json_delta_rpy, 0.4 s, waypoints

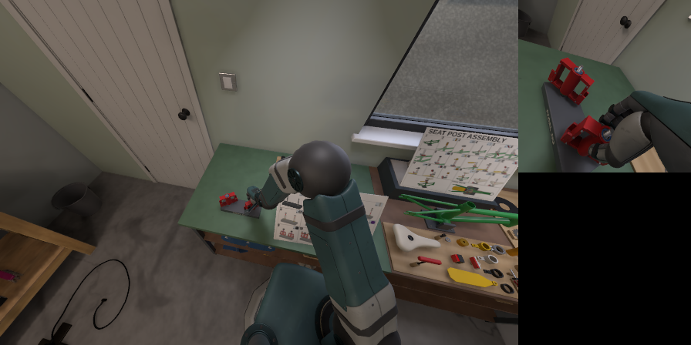R 364 405 100, -2 4 -100, 67 74 1, 19, tips 15 28 124, 24 62 126, 6 63 125. Base. Head 25 52. Camera 9 205 858, 56 26 -79, 42 -91 0

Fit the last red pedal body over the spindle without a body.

{"arm": {"position": {"x": -0.2, "y": -0.5, "z": -0.5}, "rotation": {"roll": 0.0, "pitch": -0.1, "yaw": -0.1}, "grip": 0.07, "thumb": {"thumb_x": -0.5, "thumb_y": -1.1, "thumb_z": 0.0}, "index": {"index_x": 0.0, "index_y": 0.5, "index_z": 0.0}, "middle": {"middle_x": 0.0, "middle_y": 0.5, "middle_z": 0.0}}, "base": {"forward": 0.0, "left": 0.0, "turn_left": -0.1}}
